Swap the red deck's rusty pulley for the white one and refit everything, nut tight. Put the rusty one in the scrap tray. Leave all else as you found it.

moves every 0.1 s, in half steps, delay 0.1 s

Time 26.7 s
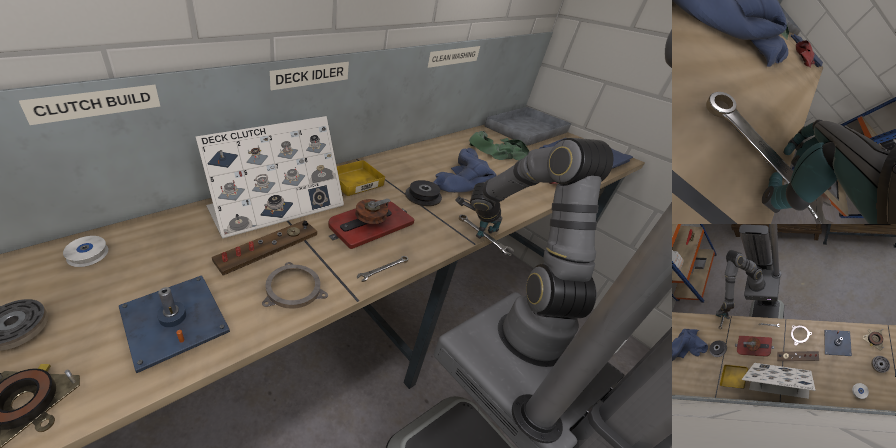C537 R633687486499600500585501552017t514518591i514560592m505536562e626584416

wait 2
R500476500
R500452500
R500436500
R500438500
R500456500
hold
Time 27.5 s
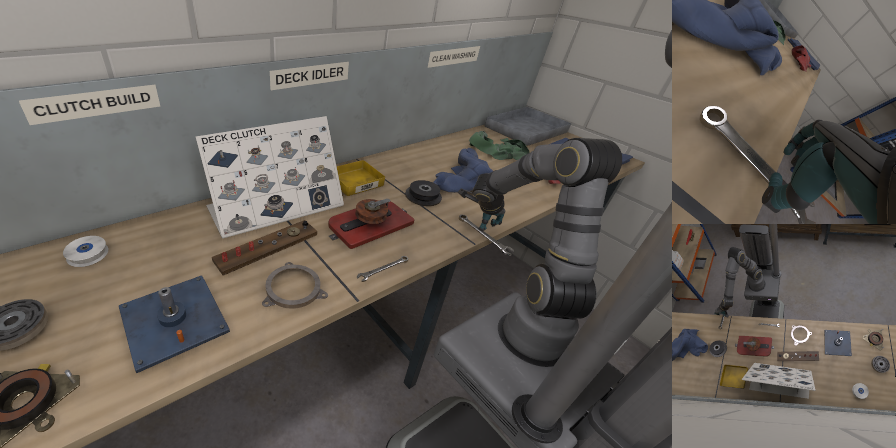C537 R633678486499600500585501552017t514518591i514560592m505536562e626581411

hold
hold
R500500503
hold
Ri500501502m500500501
Rt501496507i499507508m500501510
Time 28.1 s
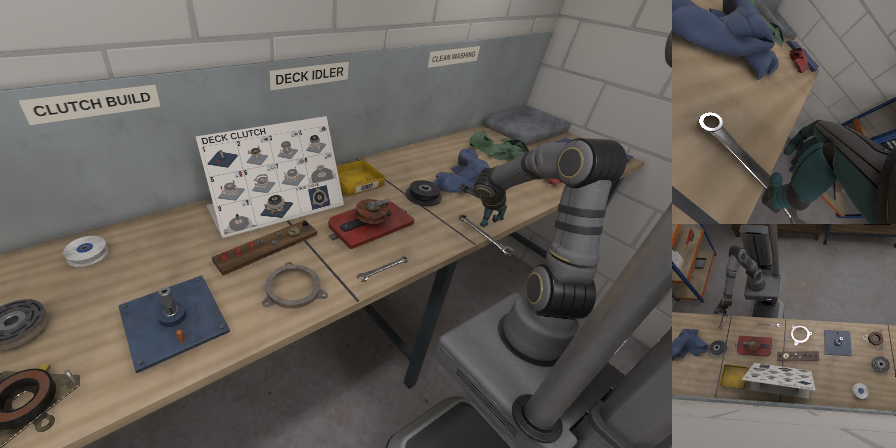C537 R633676486499600500585501552017t514518591i514560592m505536562e626581409

Rt500485513i501518513m499508527
Rt500476512i502523510m498532539
Rt500476505i504518504m499550531
Rt499485500m500538516
Ri502504499m500523502
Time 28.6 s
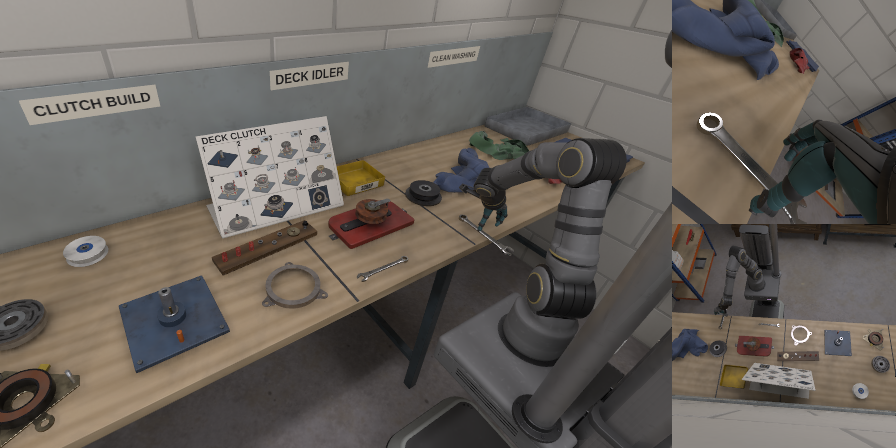C537 R633676486499600500585501552073t514494604i516586605m504573605e626581409

Rm500511499
hold
Rm500504500
Rt500502500i500499500m500499500
R507498499496500507500t500510501i500494501m500492500
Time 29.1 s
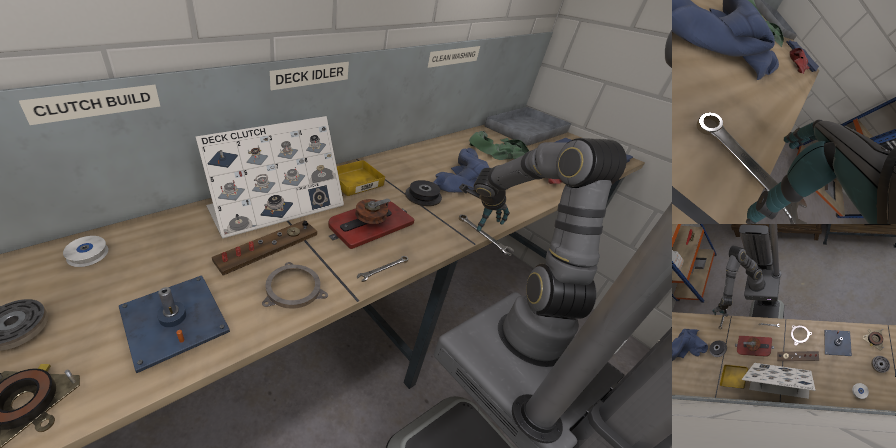C537 R633676486499600500585501552081t513490603i517588604m504589605e626581409

R516494496488500517500t500515501i500489501m500487500
R530488493480500534500t499514500i500491499m500487500
R540484492472500546500t499512500i500494499m500488500
R548482489467500555500t500513500i501493499m500488500
R550480491464500560500t500514500i500489500m500488500
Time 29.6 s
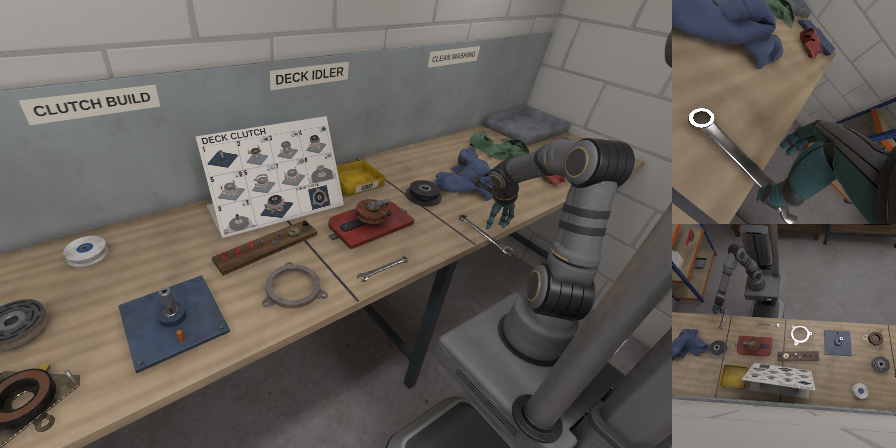C537 R637674484481597488583523551053t512508604i517575605m504572605e628580408

R550482491462500564500t500505500i500489500m500488500
R550482491462500564500t500503500i500488500m500495500e574532539
R550484488462500564500t500503500i500495500m500496500
R548486487464500563500t500503500i500496500
R541492488468504559500t500499500m500499500
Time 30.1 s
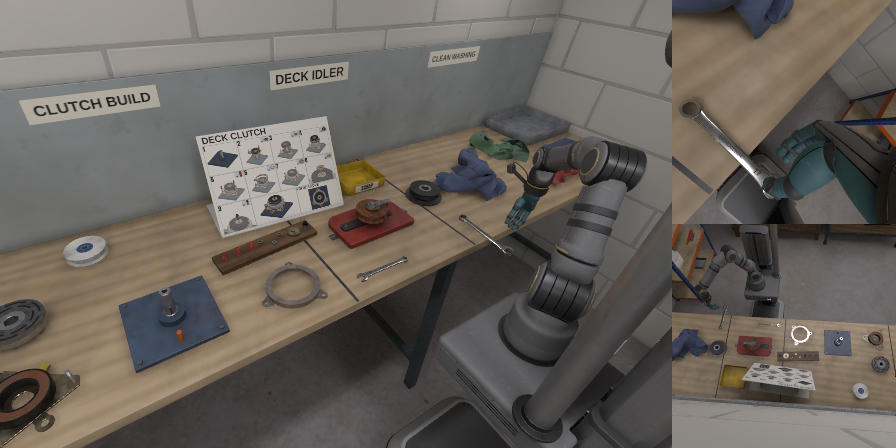C537 R646670481442573465563568537030t513518605i518560606m504560605e641585414

R530504491474510550500t501509498i500491498m500496499
R519516493479518542500t500502500i500499500m500499500
R511526495482524534500t501508499i500495499m500498500
R504534496485530528500t500497501i500503501m500501501
R500540497487534527500
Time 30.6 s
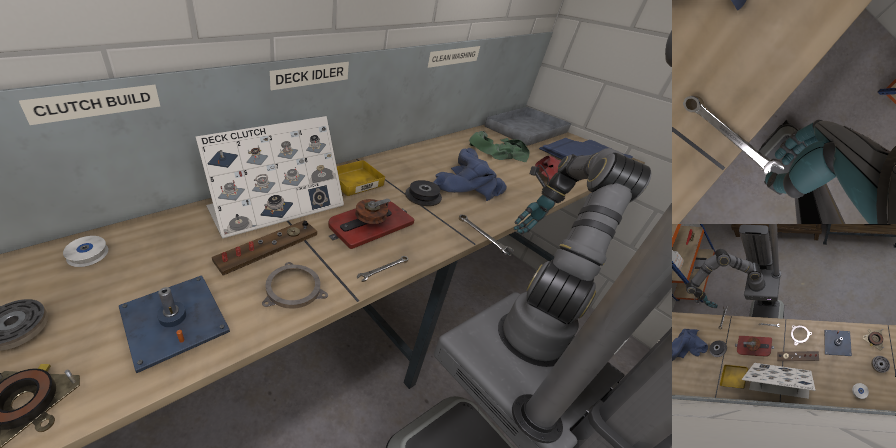C537 R651671479418544462539590519020t513524604i518555605m504557605e654595421

R497544494488536525500
R497546494488536525500
R496546496488536525500i500501500
R494546497488536525500
R494542497490534524500
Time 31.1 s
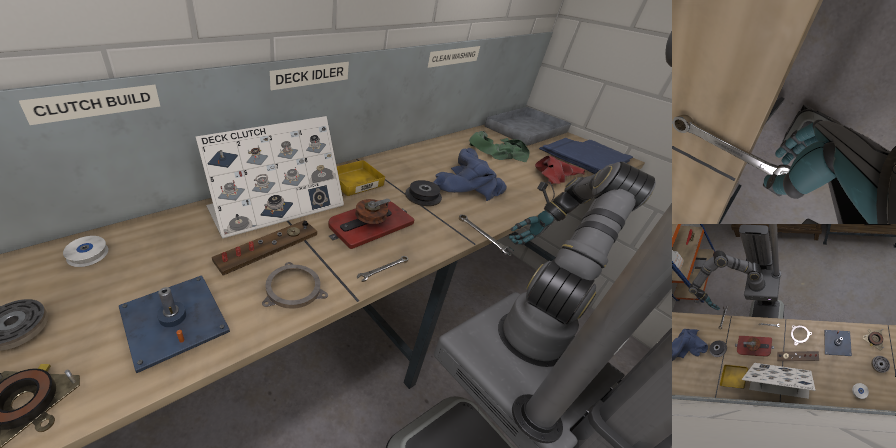C537 R650679479405524482524597503026t513520605i518558606m504558606e660601423

R496536496491530520500
R497526497494522514500
hold
R497506500
hold
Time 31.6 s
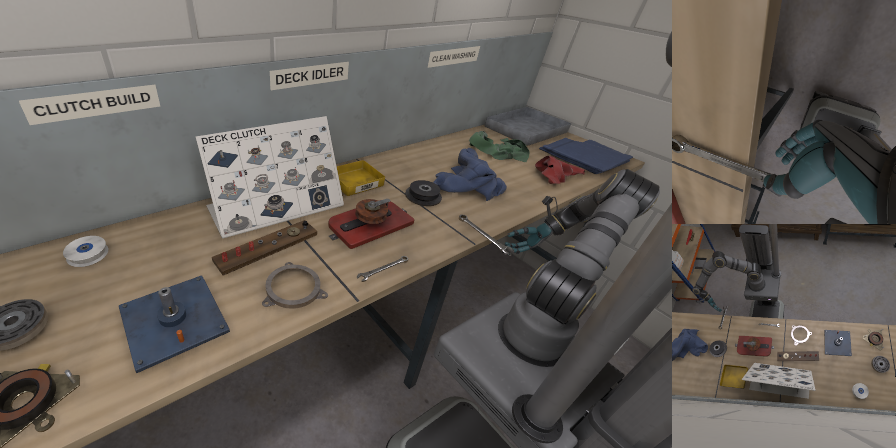C537 R649685479401512497513599495026t513520605i518559606m504558606e665605423

hold
hold
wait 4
R483500500499500501500
R468502498
R453504498
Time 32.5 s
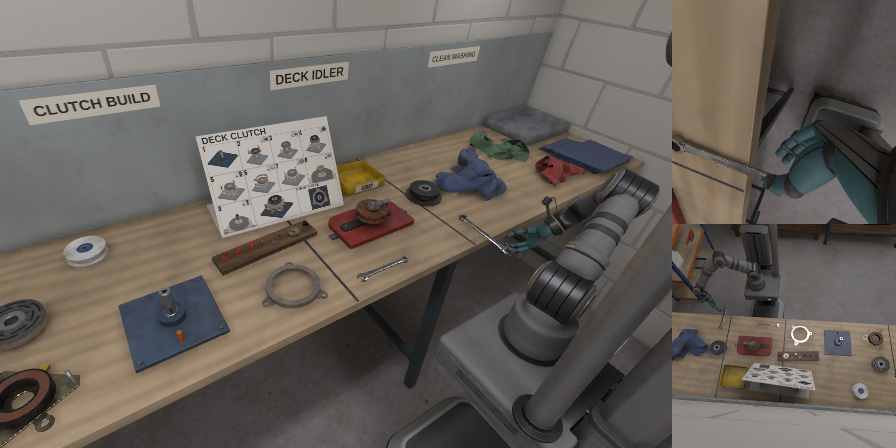C537 R648685479401512497512599494026t513520605i518559606m504558606e665605423

R451506498
R453506498
R459504498e494492497
R473502498
hold
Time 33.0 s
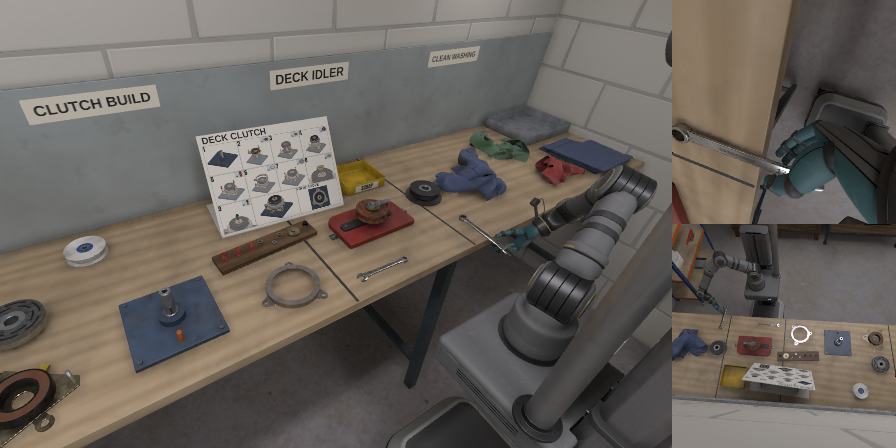C537 R639686478401512497512599494026t513520605i518559606m504558606e662602423

hold
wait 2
Rt500506500i500494500m500494500
hold
Rt500506500i500494500m500494500
Rt500505500i500494500m500494500
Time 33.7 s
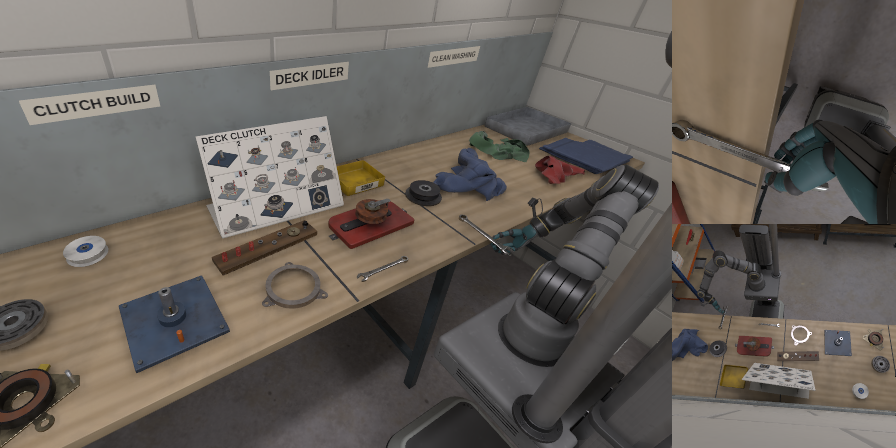C537 R638686478401512497512599494016t513524605i518554606m504553606e662602422

Rt500505500i500494500m500494500
Rt500505500i500493500m500494500
Rt500505500i500493500m500494500
Rt500506500i500494499m500499499
Rt500502499i500496499m500497499
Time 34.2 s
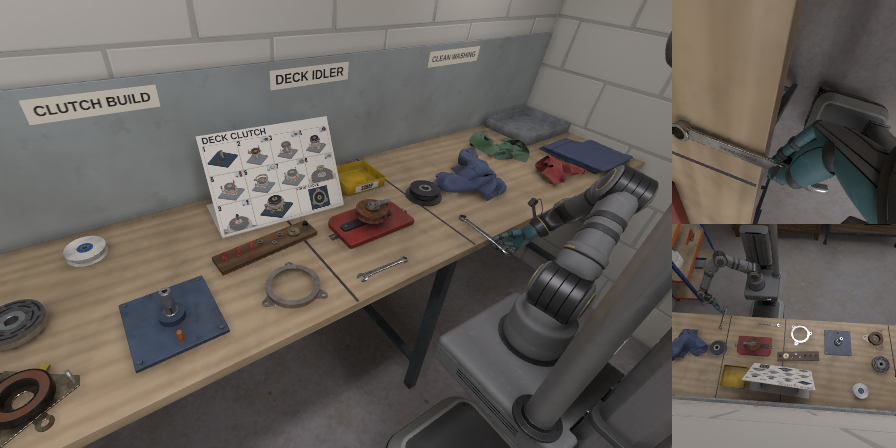C537 R638686478401512497512599494003t513530605i518546606m504546607e662602422

Rt501512495i499492496m500494497
Rt502521490i498485493m500491495
Rt503527486i498482490m500490494
Rt503526487i497483491
Ri495484492
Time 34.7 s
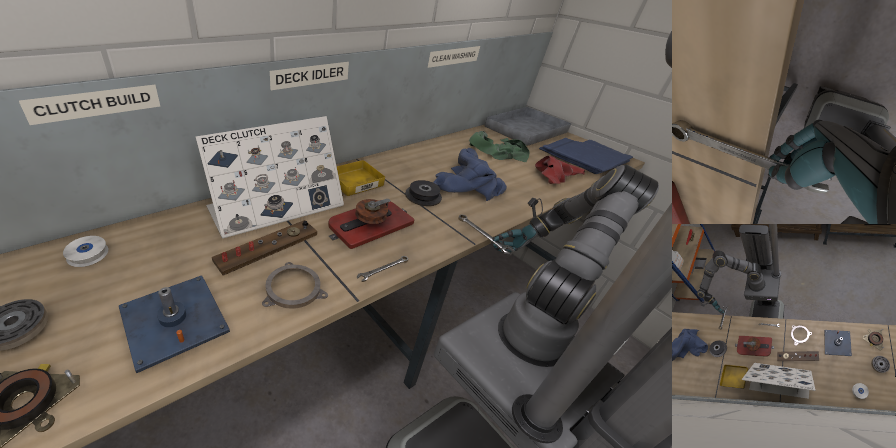C537 R638686478401512497512599494000t513532604i520543605m503545605e662602422

hold
Ri498483491
R499496501
R499484501
R499466501501500501500
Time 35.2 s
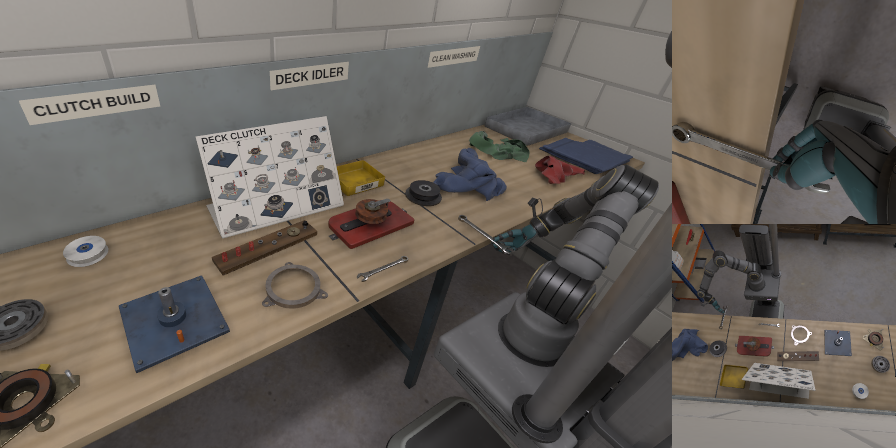C537 R638686478401512497512599494000t512533604i517544605m502545605e662602422

R499440501507500504500
R500420500511500506500
R500404500514498509500
R500394500515500510500i499480490m502493497
R500390500517500512500
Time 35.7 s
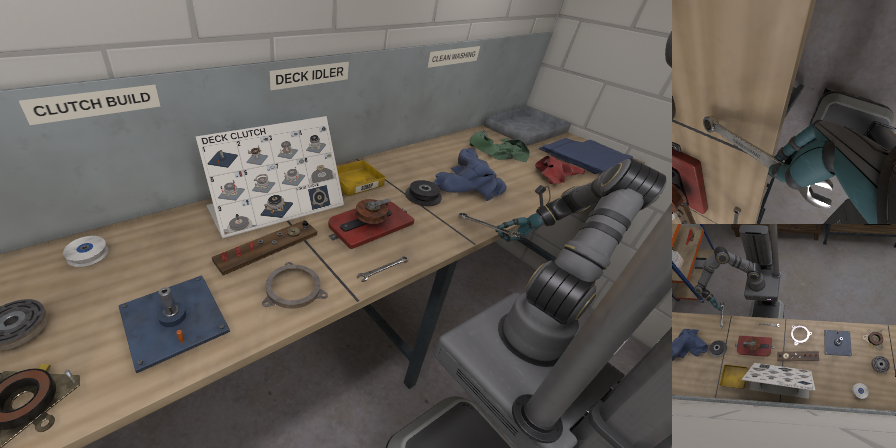C537 R638672478400509498509600500000t514533604i517546606m502543604e660596418

R499392501517500512500
R499410501515500510500
R500430500511500509500
R500456500
hold
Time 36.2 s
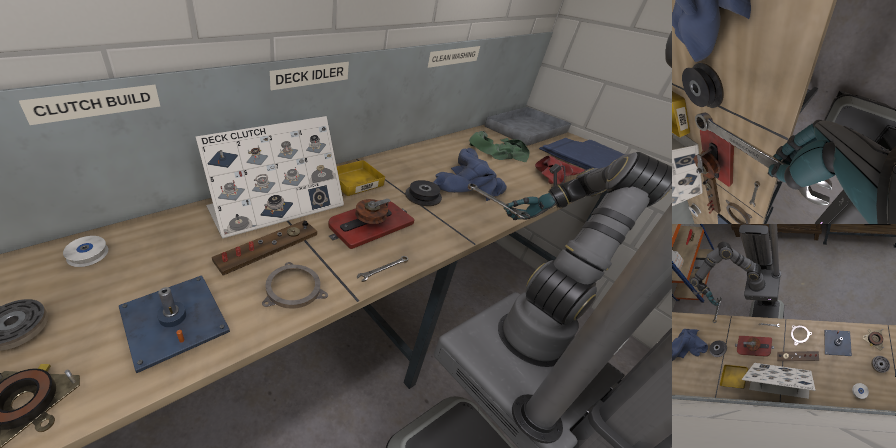C537 R638653478400502499502599510000t515533604i518545606m504544605e655589411

R499492501501498501500
hold
Rt500525488
hold
R487500498
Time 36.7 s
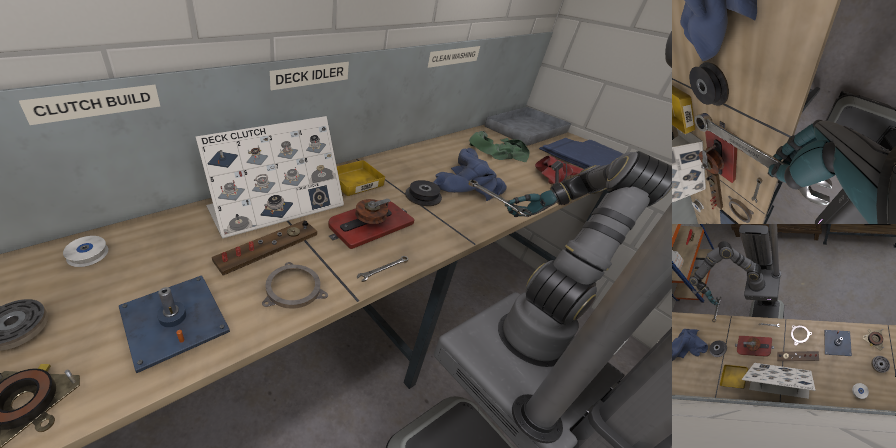C537 R638651478400501498501599511000t515533604i518545606m504544605e655589410

R462500495501500499500
R429500490
R398500487503500497500e458470477
R379502484
R369502482503500497500
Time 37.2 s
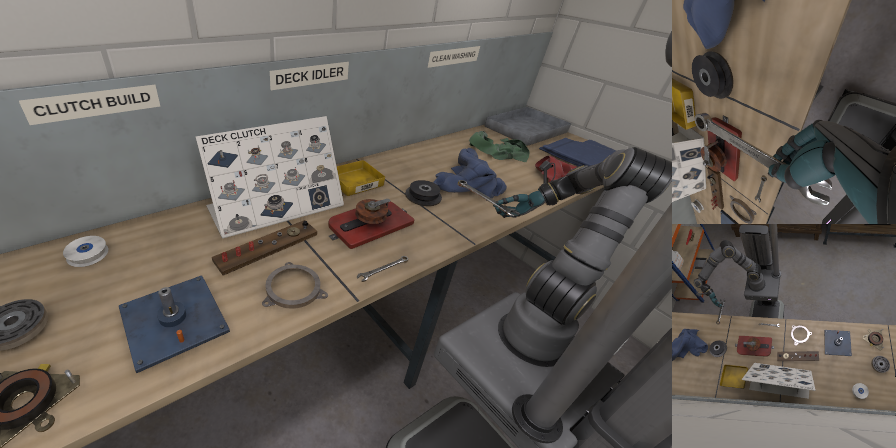C537 R626651477400502498502599512000t514533604i518545606m504544605e650586408

R365502481
R365502481503500497500
R365502481
R365502481503500497500
R365502481503500497500
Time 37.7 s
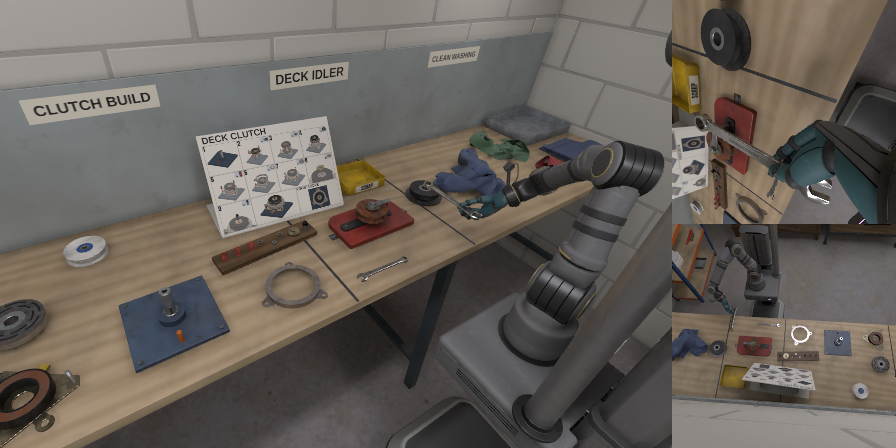C537 R598652473400504498504599514000t514533604i518545606m504544605e639580403

R365500481m500494497
R366500482503498497500
R366500482503498497500
R381506484
R407516487501500499500
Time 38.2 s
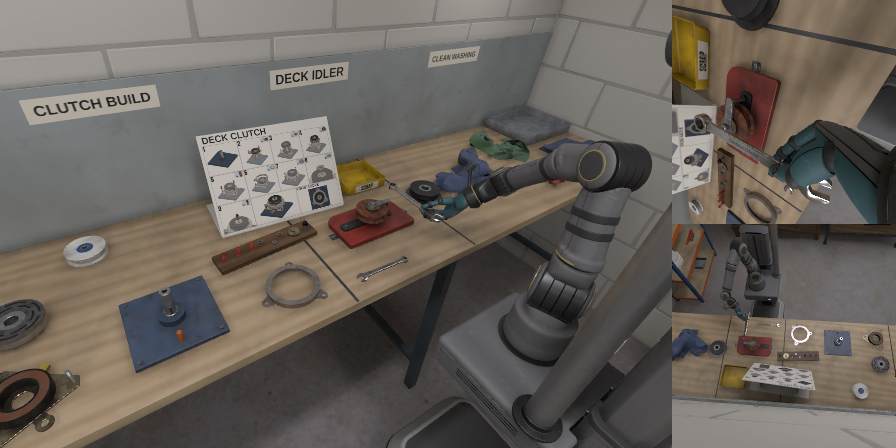C537 R570652469400506497506599516000t514533604i518545606m504544605e630578401

R439526492e509508527
R466536497e518512533
R483532500e518512530
R494522500e511508520
R497508500501500499500e504502507
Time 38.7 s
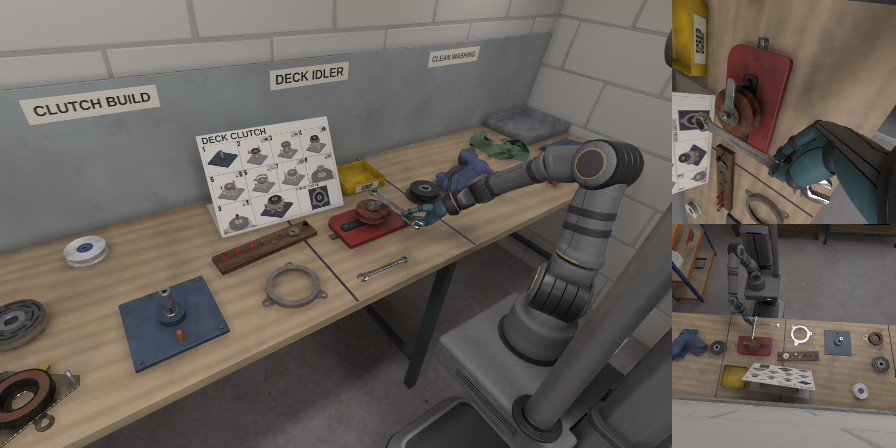C537 R559658467400507497506598516000t514533604i518545606m504544605e631580406

hold
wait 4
R501500501
R503498503
hold
Rt499525488i497479490
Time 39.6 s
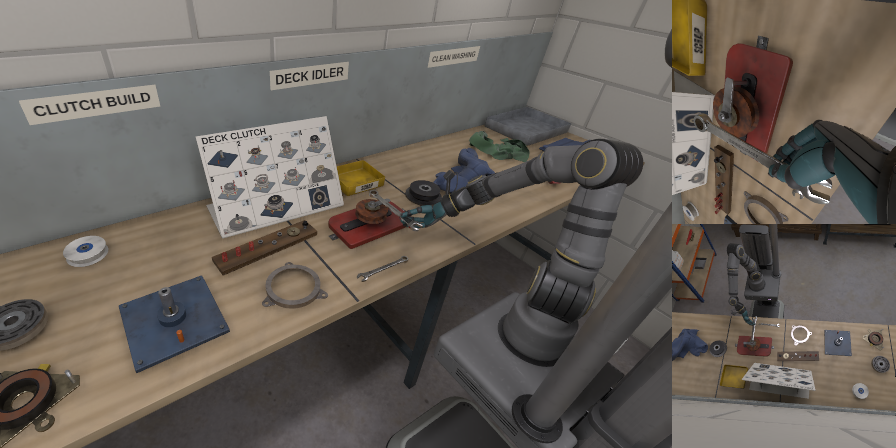C537 R559659467400508497507598517000t514533604i518545606m504544605e632580407

hold
hold
R503514497497502500500
R503526494494502500500
R504530493492502500500
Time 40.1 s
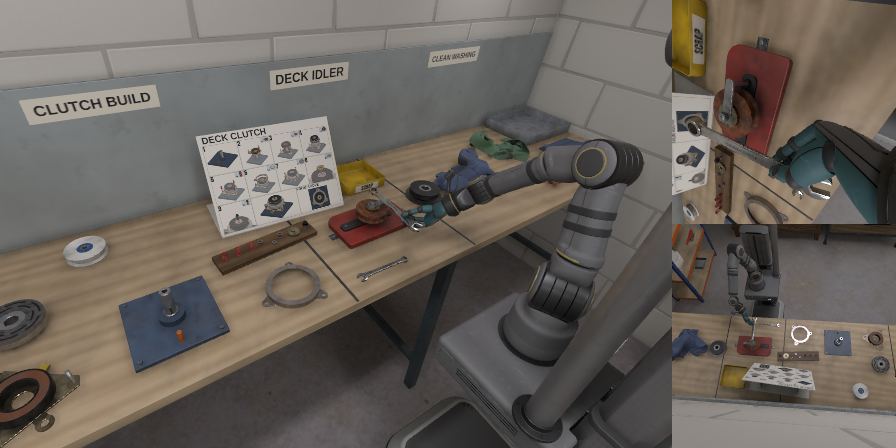C537 R560659467400508497507598516000t513532604i518544606m504544605e632580407

R503526497492500500500
R501520499493500498500
R501516501493500498500
hold
hold
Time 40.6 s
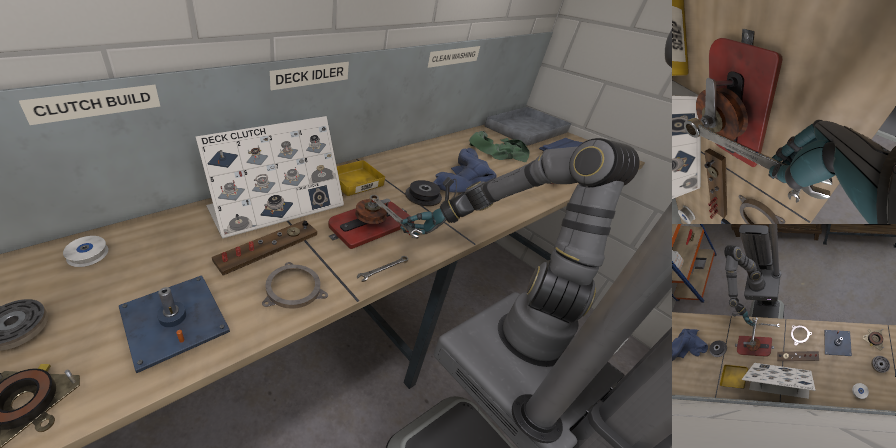C537 R560664466400508498508599511000t513532604i518544606m504544605e634582411

hold
R500500500
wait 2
R500494503496500501500
R499490504491500503500t502526487m500494497
R498488507487498501500
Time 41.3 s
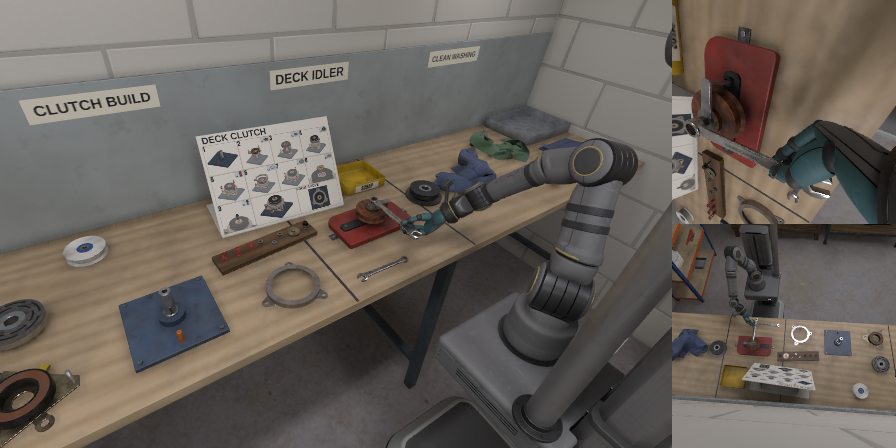C537 R560665466400508497508599509000t513532604i518544606m504544605e634582412

R498490507487498501500
R500496506487498501500
R500504503490500501500
R500510503492500500500
R499510501
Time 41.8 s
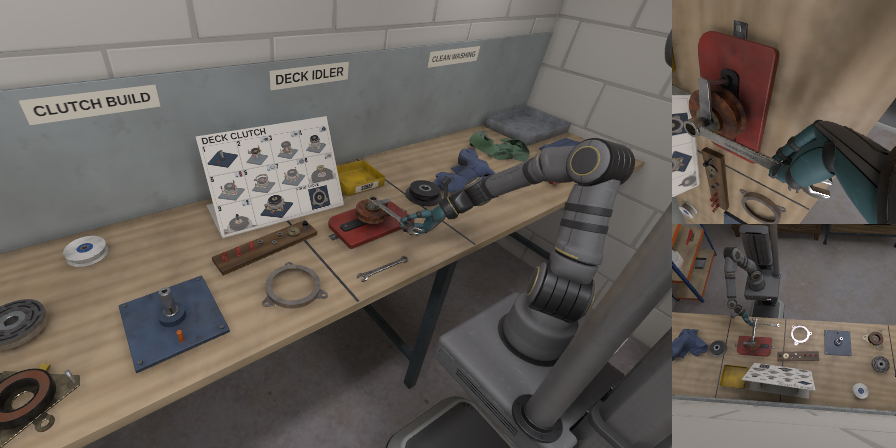C537 R560664467400507496507600501000t513532604i518544606m504545605e634583414

R499508501496500499500
hold
hold
hold
hold
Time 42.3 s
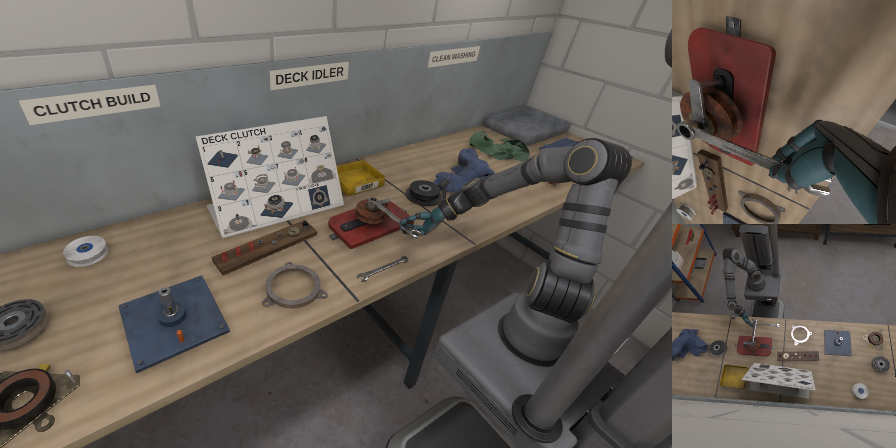C537 R560665467400507496508600498000t513532604i518544606m504545606e634584416

R501492501493500496500
R500484503486500491500
R497476503478498485500
R496472504472498483500
R497472506471498481500
R499474504475500483500
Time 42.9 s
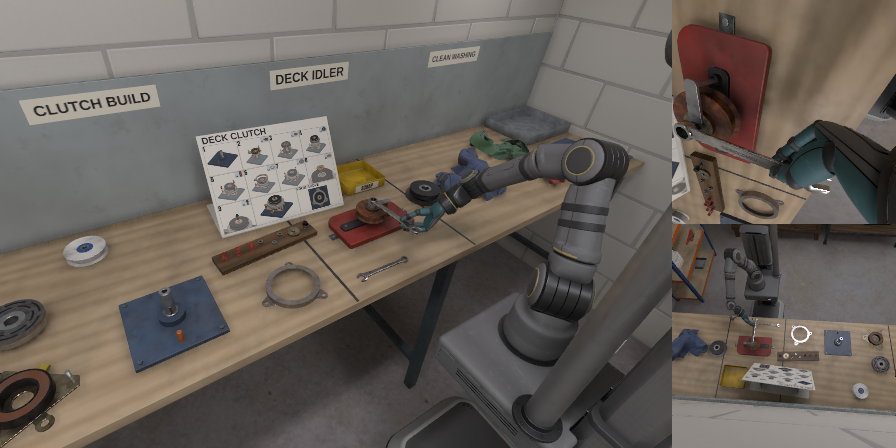C537 R560663467401512494513599490000t513533604i518544606m504545606e632583415

R500482503482500487500
R500488500489500494500
R500496497
R501500496
R504506496503500503500t504525488i497480489
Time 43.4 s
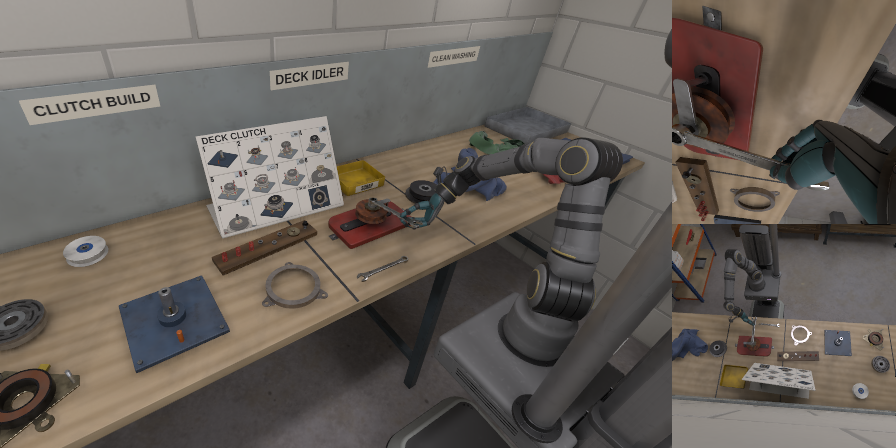C537 R559659468402521491522594475000t512533604i518544606m504546606e630584415

R504510496507500504500
R503516497511500506500
R503518497513500507500
R501518499513500507500
R503516500510500507500
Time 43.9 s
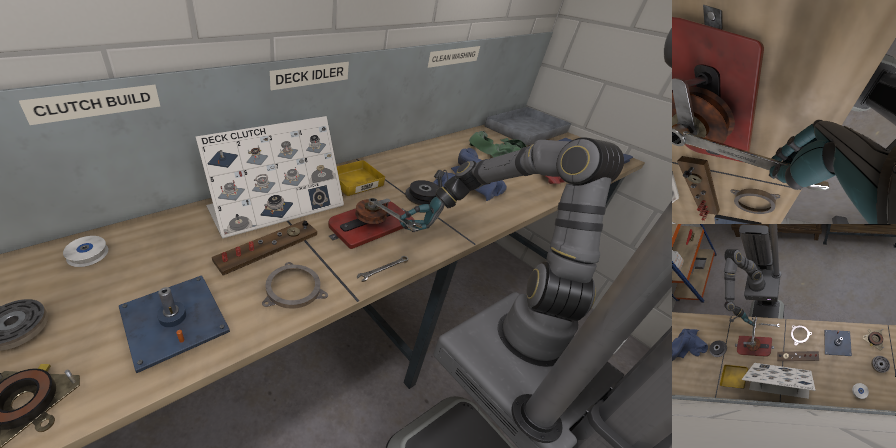C537 R559661467402518492519596480000t513532604i518544606m504546606e630584415

R501514501508500506500
R501514501507500504500
R500510500506500503500
R501506499506500503500
R501504499507500504500
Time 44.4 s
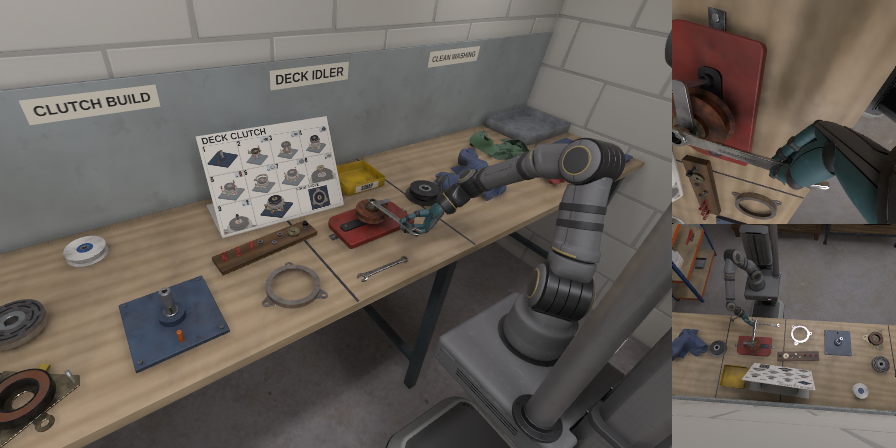C537 R560664467401514493515598485000t512533604i518544605m504546606e632584416

R501502499510500507500
R500502500514500509500
R501504501515500510500t505525487m500492496
hold
hold
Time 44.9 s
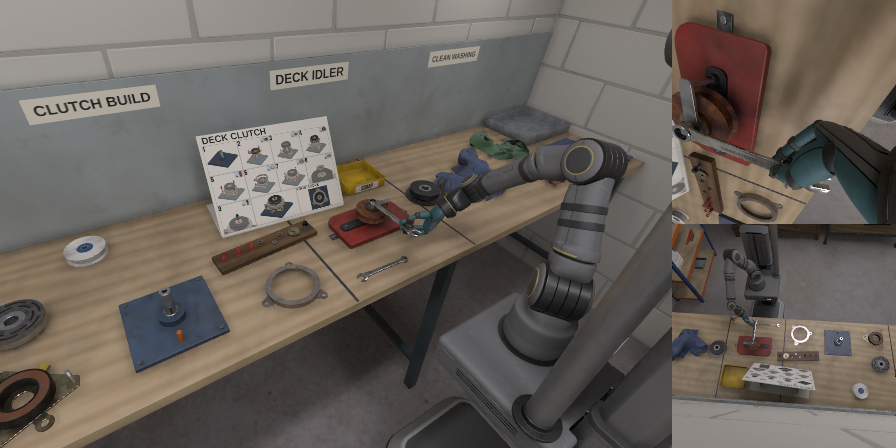C537 R560665467401510494511599493000t513532604i518544606m504545606e633584416

hold
hold
R503502503500498497500
R504504504500496494500
R504504504
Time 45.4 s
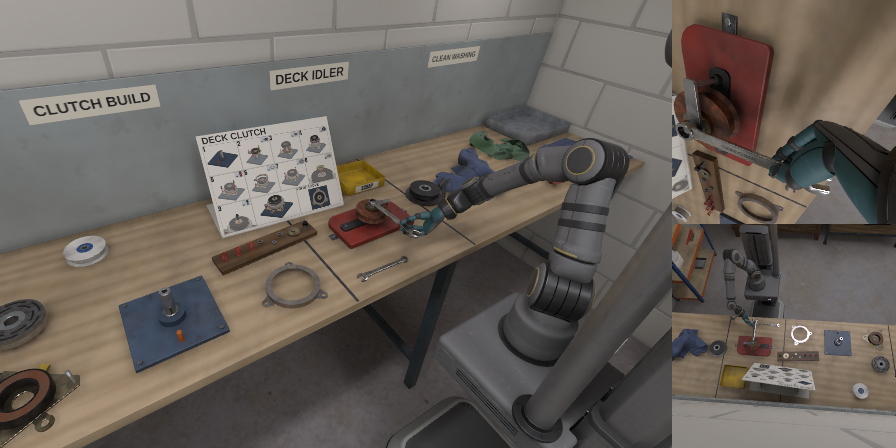C537 R560666467401509494510599495000t513532604i518544606m503545606e633584416

R504502504
hold
R500500503
R499500501
R500498500
hold
R503498500
hold
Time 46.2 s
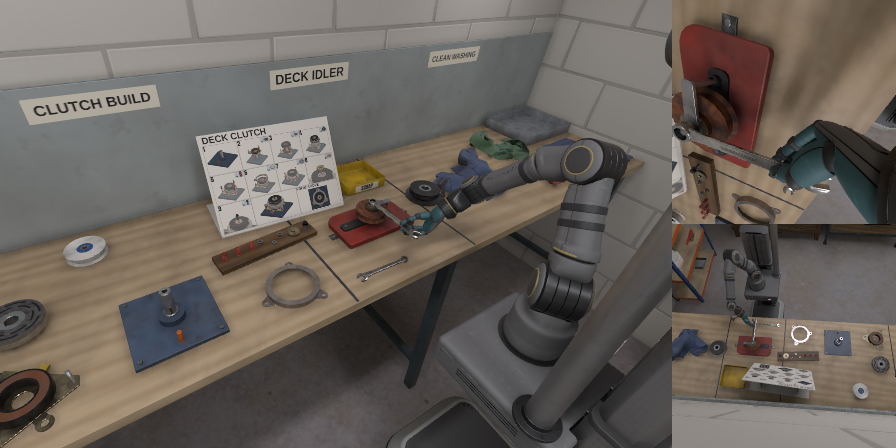C537 R560666467401511493512599495000t513532604i518544606m503545606e633584416

R501500501
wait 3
Rt506534479i497473483m501489494
Rt506536478i497472482m501488494
Rt506536477i497472481m501487493
Rt507536477
hold
Rm498491496
hold
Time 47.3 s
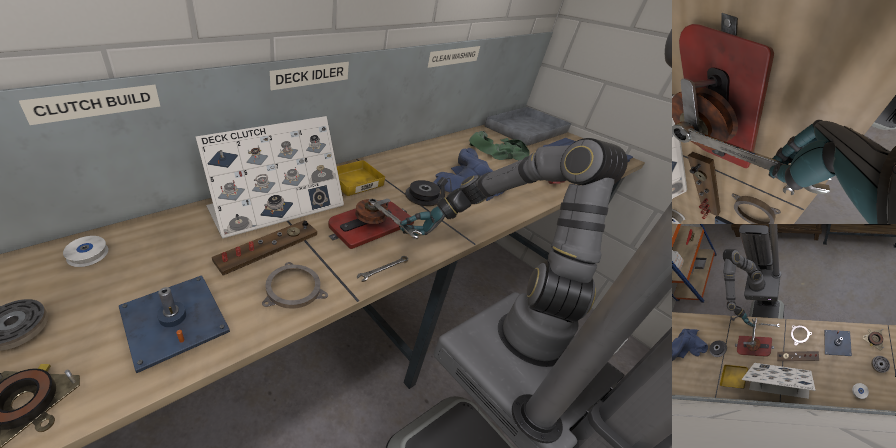C537 R560666467401511493512599495000t513532604i518543605m507544605e633585417

hold
R508498509500490500500i498472482m499489494
R517498514500482500500
R524500522500476500500m500488493
R529500527500474500500
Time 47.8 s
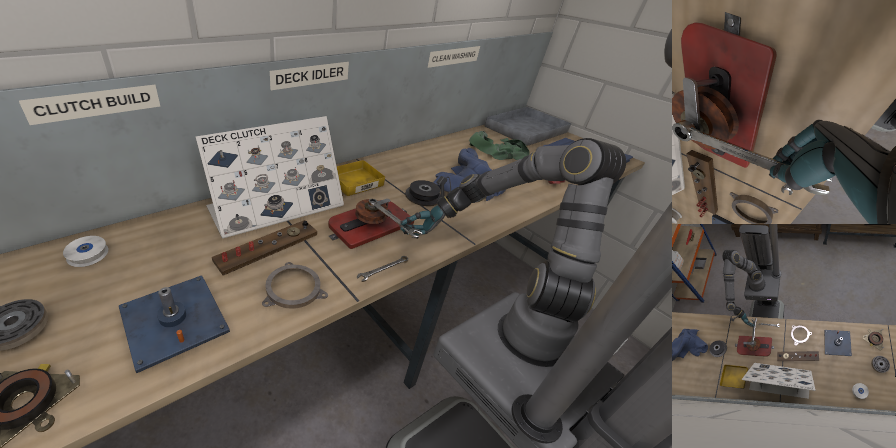C537 R560666468401511490512599496000t512533604i517544605m504545606e633585418

R533500532500474500500
R531500532500476500500m503487492
R525500523500484500500
hold
hold
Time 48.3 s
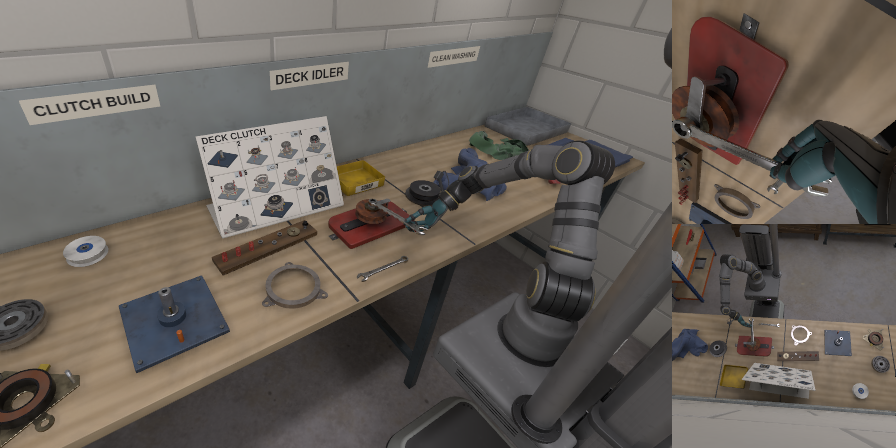C537 R564666472405511471512599498000t512533604i517543605m503545606e635590425

R510500507
hold
hold
R518498522500486500500
R528498537500472500500
R533500549500462500500
